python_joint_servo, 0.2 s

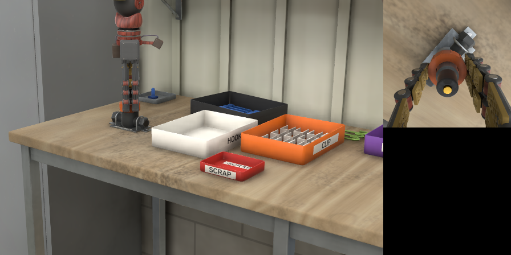R joints 13 44 10 74 0 52 -135, 729 -162 76, 0 0 -100, -85 -53 0, 56. Torso joints 252. Camera -793 -1046 505, 87 40 -28, 42 -91 1
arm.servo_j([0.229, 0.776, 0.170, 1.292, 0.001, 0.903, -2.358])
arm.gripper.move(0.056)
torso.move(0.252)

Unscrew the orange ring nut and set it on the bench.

arm.servo_j([0.229, 0.778, 0.172, 1.284, 0.001, 0.911, -2.678])
arm.gripper.move(0.067)
